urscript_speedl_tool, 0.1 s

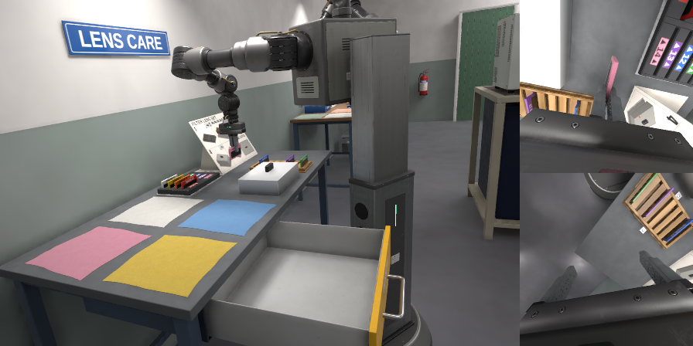R 236 163 1742, 0 100 0, -86 0 -52, 110. L -145 312 1510, 1 100 0, -92 1 39, 5. Base. Camera 1288, -3 28 96, 99 10 0

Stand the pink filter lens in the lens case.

speedl(in_tool([0.000, 0.000, 0.000, 0.00, 0.00, 0.00]), a=5) # right
rq_move(0) # right
speedl(in_tool([0.158, 0.147, 0.005, 0.00, 0.00, 0.00]), a=5) # left
rq_move(255) # left
set_base([0.000, 0.000, 0.00])
